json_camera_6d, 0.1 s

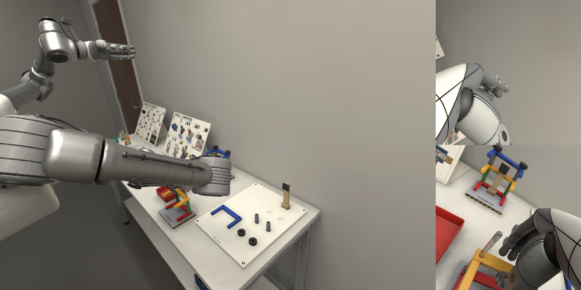R -169 196 983, 9 88 47, 83 -32 45, 24, tips 15 29 134, 26 68 135, 8 70 135, -11 46 62. L -354 -380 874, 99 -3 10, 11 30 -95, 104, tips 9 10 133, 25 -112 135, 6 -113 135, -11 -113 131. Base. Camera 684, -9 -90 -42
{"right": {"position": [-0.169, 0.196, 0.983], "rotation": [-0.545, -0.353, 0.761, 0.834, -0.321, 0.449], "gripper": 0.024, "thumb": [0.015, 0.029, 0.134], "index": [0.026, 0.068, 0.135], "middle": [0.008, 0.070, 0.135], "ring": [-0.011, 0.046, 0.062]}, "left": {"position": [-0.354, -0.380, 0.874], "rotation": [0.001, -0.954, -0.301, 0.110, 0.299, -0.948], "gripper": 0.104, "thumb": [0.009, 0.010, 0.133], "index": [0.025, -0.112, 0.135], "middle": [0.006, -0.113, 0.135], "ring": [-0.011, -0.113, 0.131]}, "base": [0.000, 0.000, 0.000]}

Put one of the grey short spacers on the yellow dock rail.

{"right": {"position": [-0.172, 0.166, 0.968], "rotation": [-0.544, -0.353, 0.761, 0.834, -0.320, 0.449], "gripper": 0.029, "thumb": [0.015, 0.028, 0.134], "index": [0.025, 0.073, 0.135], "middle": [0.007, 0.073, 0.135], "ring": [-0.011, 0.045, 0.068]}, "left": {"position": [-0.354, -0.380, 0.874], "rotation": [0.003, -0.954, -0.300, 0.110, 0.299, -0.948], "gripper": 0.104, "thumb": [0.009, 0.010, 0.133], "index": [0.025, -0.112, 0.135], "middle": [0.006, -0.113, 0.135], "ring": [-0.011, -0.113, 0.131]}, "base": [0.000, 0.000, 0.000]}
